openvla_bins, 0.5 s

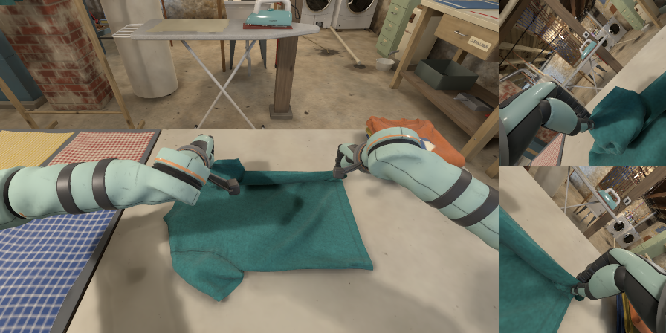R 225 13 581, 0 62 79, 0 -79 62, 0, tips 12 33 105, 17 43 106, 3 40 106. L -90 -11 527, 0 36 93, 0 93 -36, 0, tips 11 -32 105, 14 -43 106, 4 -41 105. Base. Head 0 29. Camera 452, 0 -72 -69

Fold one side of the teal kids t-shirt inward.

129 119 136 121 128 128 0 128 128 128 128 128 128 128 128 128 127 96 159 105 128 127 0 128 128 128 128 128 128 128 128 128 128 128 128 128 128
